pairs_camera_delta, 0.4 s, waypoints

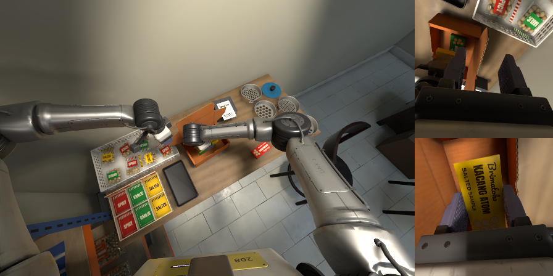R -7 18 708, 29 17 94, 55 78 -31, 53. L -178 -6 592, 0 36 93, -66 -70 28, 50. Base. Head -5 69. Camera 796, 0 -37 -93

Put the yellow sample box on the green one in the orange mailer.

R: position x=-6 y=+8 z=+50 grip=-3 | L: position x=+0 y=+0 z=+0 | base forward=+0 left=+0 turn_left=+0.0
